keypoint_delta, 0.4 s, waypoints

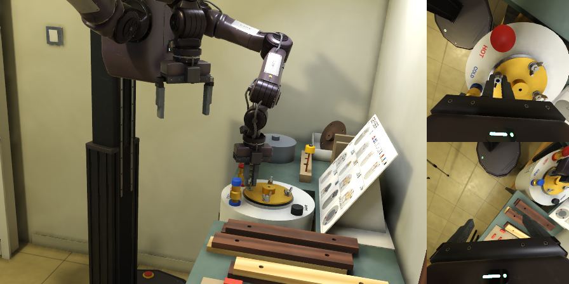R -54 272 1044, 0 100 -1, 88 1 48, 110. L 149 544 1270, 0 100 0, 98 0 19, 15. Base. Camera 1430, 2 31 95, 100 -6 0

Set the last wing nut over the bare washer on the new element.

R500500500 L500505500485501498514501504 B500500500
